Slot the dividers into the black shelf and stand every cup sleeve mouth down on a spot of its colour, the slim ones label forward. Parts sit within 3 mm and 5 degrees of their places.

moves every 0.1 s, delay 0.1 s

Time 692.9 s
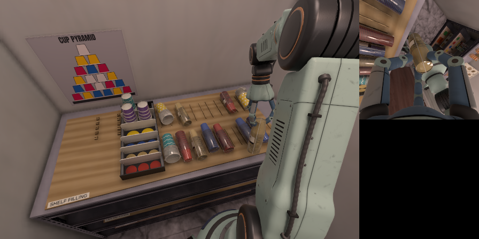C549 R578623355512588454523452415039t500476645i527512646m474512646e553524311

R454498497501488500500
R444497494502479501500
R438497490502471502500
R436496484502462503500
R438496480503456503500
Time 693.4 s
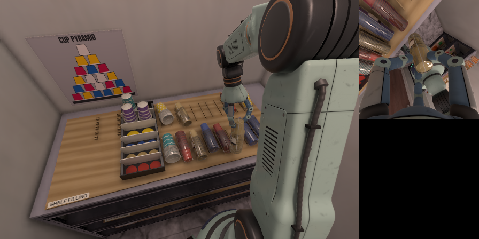C549 R553622353525589462549455426039t500476645i527512646m474512646e541520303

R441496477502452504500
R443496476501448505500
R447496477500447506500
R452496478499448506500
R456496481498448506500
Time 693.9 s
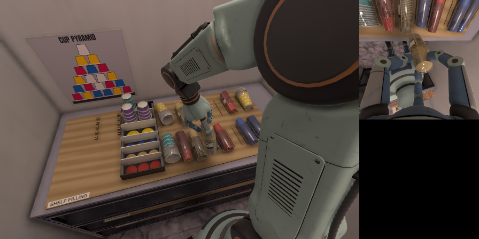C549 R519620341537593501593463505039t500476645i527512646m474512646e534511278

R460496485498448506500
R463496490497447505500
R464496493496447504500
R463497498495447503500
R463497503495448502500
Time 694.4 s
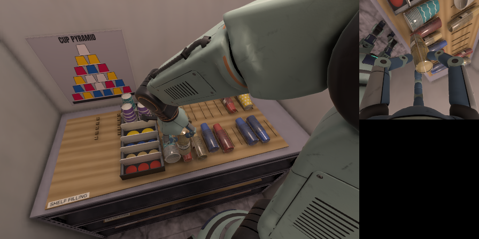C549 R498618334518596523555471578039t500476645i527512646m474512646e538508269

R461497506495447501500
R459497508494447501500
R455498511495447500500
R451499512496449499500
R445500511496453498500
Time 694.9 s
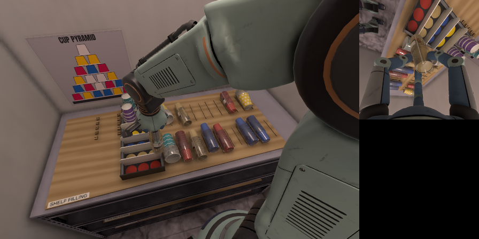C549 R473617338492598517454481587039t500476645i527512646m474512646e530511277

R441501509497461498500
R446503506499474499500
R456506503500487500500
R474510501500495500500
R489512501
